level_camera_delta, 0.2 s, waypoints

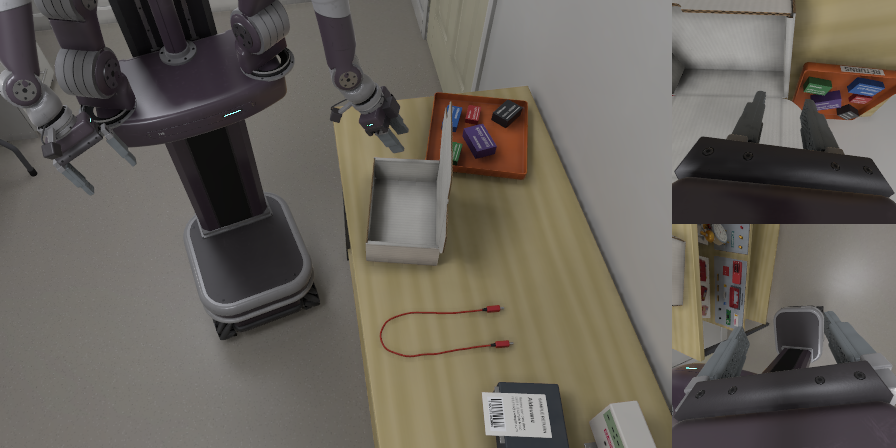R -502 859 725, 40 91 -15, -84 30 -45, 94. L 98 960 888, 52 85 -6, 24 -8 97, 45. Base. Camera 1115, -4 83 56, 100 5 0

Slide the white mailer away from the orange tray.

R500500500 L500506498492485509500 B500500500
